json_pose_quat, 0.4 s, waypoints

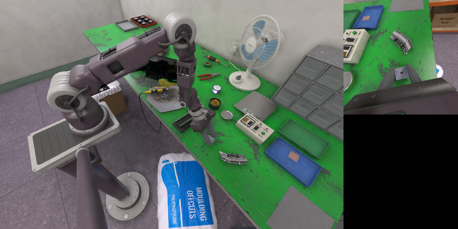R 512 -252 29, 18 -55 -82, -95 -30 0, 40. Camera 156 -400 631, 38 50 -78, 79 -61 0
{"arm": {"position": [0.512, -0.252, 0.029], "rotation": [0.176, 0.770, -0.563, 0.243], "gripper": 0.040}}

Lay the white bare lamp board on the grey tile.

{"arm": {"position": [0.531, -0.208, 0.097], "rotation": [0.161, 0.802, -0.518, 0.251], "gripper": 0.036}}
